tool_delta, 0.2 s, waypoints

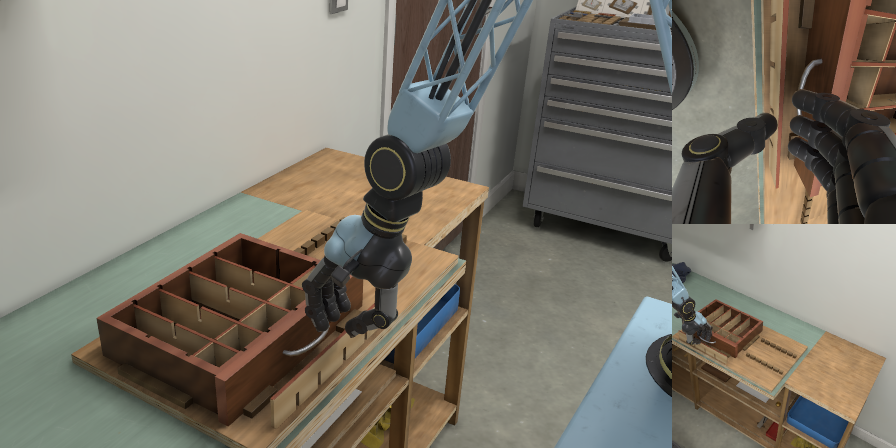R 20 583 847, -27 95 16, -80 -31 51, 13, tips 0 -20 176, 30 17 178, 0 17 178, -30 17 178. Base. Camera 700, 1 45 89, 100 -1 0

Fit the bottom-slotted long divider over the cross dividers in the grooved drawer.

R500492528500500500499t500500500i500499500m500500500r500499500 B500500500
